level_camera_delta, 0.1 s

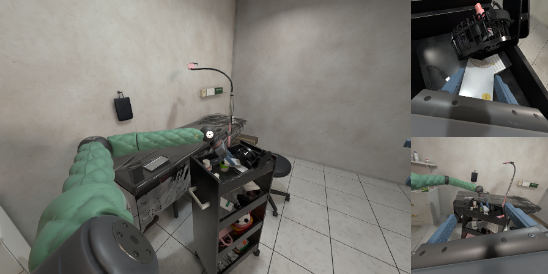R 456 173 275, -72 7 69, 62 -38 68, 110. L 147 436 717, 66 75 -2, -4 0 -100, 67. Camera 1296, 0 38 92, 100 0 0

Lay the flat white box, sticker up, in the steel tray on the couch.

R500500500500500500500 L501500499500500500497
